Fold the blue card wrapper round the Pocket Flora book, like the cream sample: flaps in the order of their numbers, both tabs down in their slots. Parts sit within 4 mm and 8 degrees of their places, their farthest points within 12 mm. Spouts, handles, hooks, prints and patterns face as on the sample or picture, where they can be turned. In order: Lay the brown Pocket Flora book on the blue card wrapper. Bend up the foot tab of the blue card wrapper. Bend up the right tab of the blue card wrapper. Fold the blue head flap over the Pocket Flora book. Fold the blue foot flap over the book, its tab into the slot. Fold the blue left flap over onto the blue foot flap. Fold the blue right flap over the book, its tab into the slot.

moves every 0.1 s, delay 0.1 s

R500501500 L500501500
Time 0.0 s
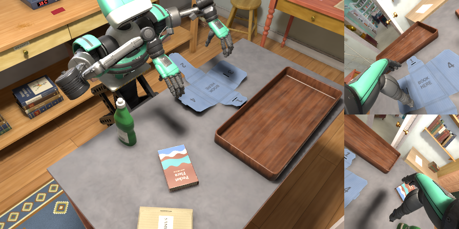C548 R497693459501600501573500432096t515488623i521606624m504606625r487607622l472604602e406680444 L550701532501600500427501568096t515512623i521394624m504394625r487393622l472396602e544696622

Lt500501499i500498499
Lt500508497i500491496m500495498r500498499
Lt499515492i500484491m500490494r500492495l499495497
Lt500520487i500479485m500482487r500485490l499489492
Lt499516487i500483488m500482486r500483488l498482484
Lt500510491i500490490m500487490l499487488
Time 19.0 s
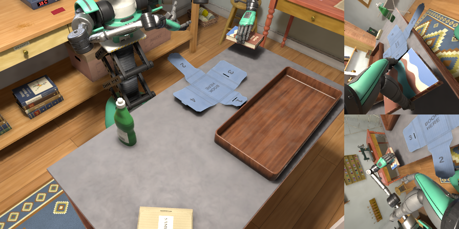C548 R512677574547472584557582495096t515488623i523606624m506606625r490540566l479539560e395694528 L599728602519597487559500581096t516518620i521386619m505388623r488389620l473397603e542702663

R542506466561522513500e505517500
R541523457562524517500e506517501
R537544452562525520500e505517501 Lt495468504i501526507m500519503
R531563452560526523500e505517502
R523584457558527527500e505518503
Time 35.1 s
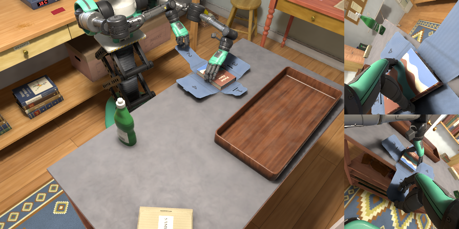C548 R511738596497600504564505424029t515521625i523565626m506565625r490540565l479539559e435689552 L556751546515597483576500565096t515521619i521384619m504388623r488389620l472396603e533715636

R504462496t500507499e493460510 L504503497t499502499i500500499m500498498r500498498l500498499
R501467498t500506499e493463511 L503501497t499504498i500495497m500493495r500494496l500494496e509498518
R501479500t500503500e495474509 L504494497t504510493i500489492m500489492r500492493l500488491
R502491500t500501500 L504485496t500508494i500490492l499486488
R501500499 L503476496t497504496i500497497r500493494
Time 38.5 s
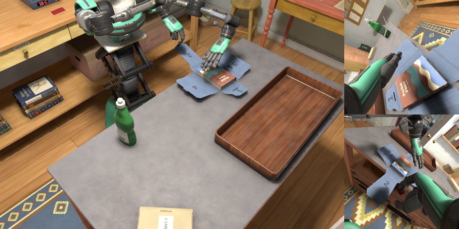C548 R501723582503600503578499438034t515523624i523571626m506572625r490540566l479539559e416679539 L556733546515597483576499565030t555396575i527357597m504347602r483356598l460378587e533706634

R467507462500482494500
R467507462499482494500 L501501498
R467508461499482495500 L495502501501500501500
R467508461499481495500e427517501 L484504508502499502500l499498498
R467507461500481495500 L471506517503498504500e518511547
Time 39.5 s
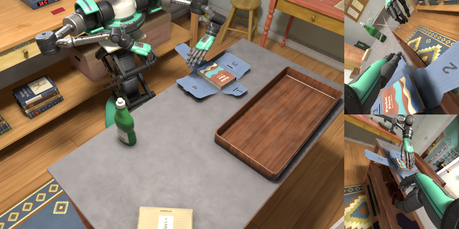C548 R465729543521597508598479499034t515523624i523571626m506572625r490540566l479539559e350700534 L535736559510599491573499568030t555396575i527357597m504347602r483356598l460376584e540712653

R467508459499481495500 L459508525505498506500
R467508459498481495500 L462507524504498505500e503497533
R467508459498481495500 L466506521504498504500e502495530
R469508461499482495500 L475504514503498504500
R471508464500483495500 L488503506
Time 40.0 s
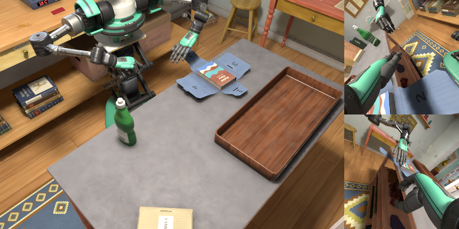C548 R447733523527595514590470532034t515523624i523571626m506572625r490540566l479539559e342704539 L513739573502600498570500572030t555396575i527357597m504347602r483356598l460377585e541714666

R478507471500487496500 L498502500
R488505482499493498500
R497503492499497500500
hold
hold
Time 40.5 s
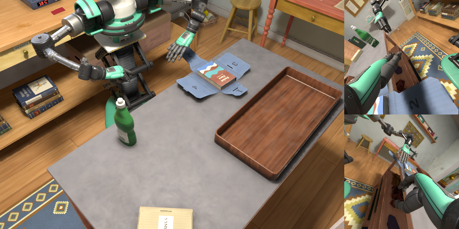C548 R437735511530593518580464548034t515523624i523571626m506572625r490540566l479539559e344705537 L510740575500600500569500572030t555396575i527357597m504347602r483356598l460377585e541714667

hold
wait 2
R501501497
R501501496 L502500498
hold
hold
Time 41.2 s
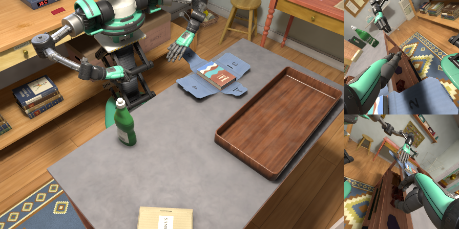C548 R437735511530594518580465548034t515523624i523571626m506572625r490540566l479539559e345705537 L510739575500600500569500572030t555396575i527357597m504347602r483356598l460377585e541714667

hold
R500499498 L501499498
R500492499e487494509 L501492498e498499508
R501483499e488492510 L501483499499500499500e494498506
R501476498e490488510 L501476499e492493505
R500473498499500500500e491487509 L501474499e493488504
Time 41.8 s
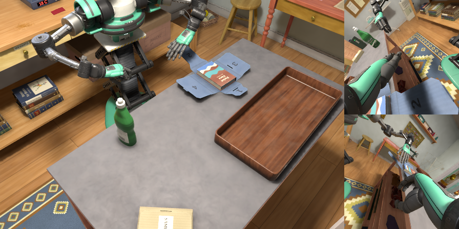C548 R437732511530594518580465548034t515523624i523571626m506572625r490540566l479539559e345705537 L510737575500600500569500572030t555396575i527357597m504347602r483356598l460377585e540714666

R501476497e491487509 L501477499e494487504
R502480497500500500500e491488509 L502480498e494487505
R502482496e492488509 L502482497e494486505
R502484496e493490509 L502484497501500501500e494487506
R502490496e493494509 L501490498e494491507
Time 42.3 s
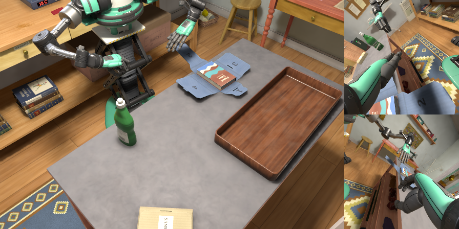C548 R437718511530594518580465548034t515523624i523571626m506572625r490540566l479539559e348701538 L510722575501600499569500572030t555396575i527357597m504347602r483356598l460377585e536709663

Re492501508 L502497498e496499507
hold
L502503497
hold
hold
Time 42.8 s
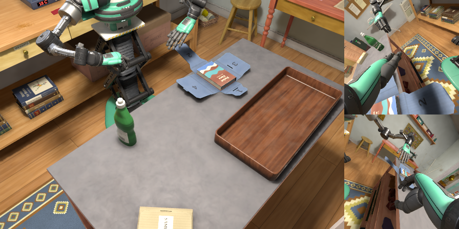C548 R437716511530594518580465549034t515523624i523571626m506572625r490540566l479539559e351703539 L510720575500600500569500572030t555396575i527357597m504347602r483356598l460377585e533708662

B501501500
B505503503
B512508507
B520513511
B527518514
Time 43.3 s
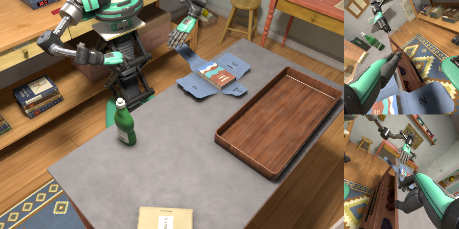C548 R438715511530594518580465549034t515523624i523571626m506572625r490540566l479539559e354703538 L511719575500600500569500573030t555396575i527357597m504347602r483356598l460377585e536708662

B532521518
B536524520
B539526522
B540526522
B540526522
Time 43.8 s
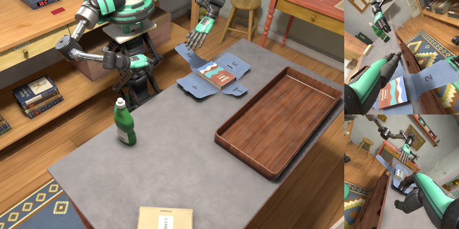C548 R469715506528594520576465554034t515523624i523571626m506572625r490540566l479539559e381703528 L537720575500600500564500577030t555396575i527357597m504347602r483356598l460377585e554708664

B540525520
R493498506 B535523519
B528519516
B521514513
B513510508
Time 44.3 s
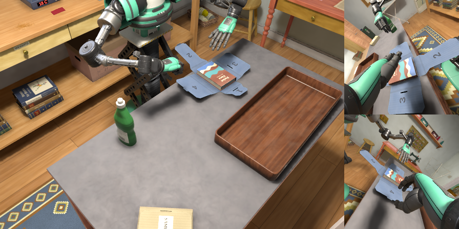C548 R501715503527594522572465560034t515523624i523571626m506572625r490540566l479539559e406701520 L564720577500600500558500582030t555396575i527357597m504347602r483356598l460377585e574708670

R499503497501500500500 B507505504
hold
hold
hold
R500500501
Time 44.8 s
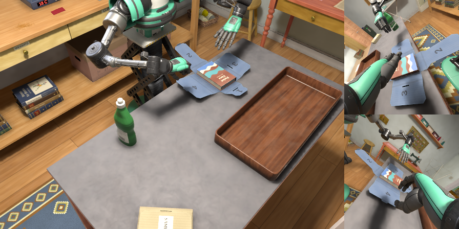C548 R507715502526594523571465561034t515523624i523571626m506572625r490540566l479539559e413702518 L569720577500600500557500582030t555396575i527357597m504347602r483356598l460377585e578708671

hold
hold
hold
hold
R501511503 L497511500
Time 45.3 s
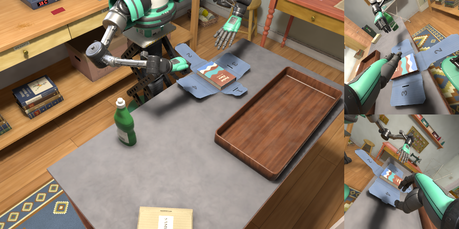C548 R508715502526594523571465561034t515523624i523571626m506572625r490540566l479539559e413702518 L569720577500600500557500582030t555396575i527357597m504347602r483356598l460377585e578708671

R505523506 L496524499
R509536510 L495538497
R511544511 L494547496
R510545511 L493551496500499499500
R509540510 L493548497
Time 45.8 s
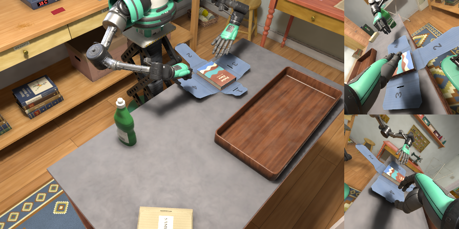C548 R510726505526594523571465561034t515523624i523571626m506572625r490540566l479539559e413706520 L567731576500600500557500582030t555396575i527357597m504347602r483356598l460377585e575713673

R508532509 L494537497
R506526507t500503500i500496500m500498500 L496527498
R504517504t500505500i500494500m500496500 L498516498
R502509502i500494500m500496500 L499509499
R501504501t500504500i500494499m500496500e500497499 Lm500501502
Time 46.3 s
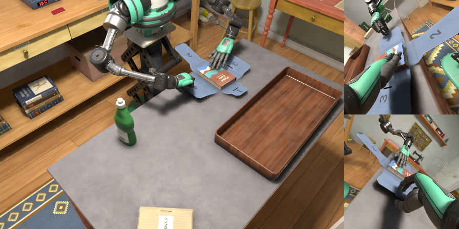C548 R514744510526594523571465561031t515524624i523569626m506571625r490540566l479539559e414712522 L565751575501600500556499583030t555396575i527357597m504347601r483356598l460377585e572719675

R501502500501500499500t500504500i500494499m500496500e499496498 Lm500501502
Ri500495500m500496500e499497499 L499502500
R500501500500500501500t499504500i500496500m500496500
R500499500497500503500t499504500i500496500m500496500
R500499501495500506500t500504500i500496500m500496500
